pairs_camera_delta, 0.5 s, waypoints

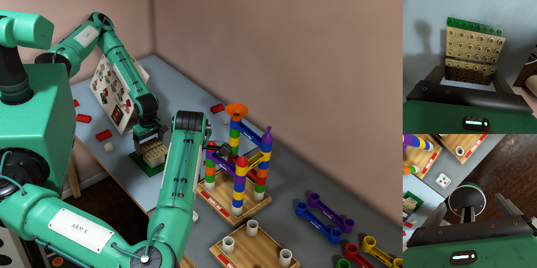R -32 139 1165, -2 76 65, 8 65 -76, 110. L -208 51 1725, -2 76 65, -79 39 -48, 95. Base. Camera 1234, 2 -76 -65

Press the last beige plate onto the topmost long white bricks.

R: position x=+0 y=+1 z=+0 rotation rx=+0.0 ry=+0.0 rz=+0.0 | L: position x=+3 y=+4 z=+0 rotation rx=-0.2 ry=-0.6 rz=-0.5 grip=-11 | base forward=+0 left=+0 turn_left=+0.0
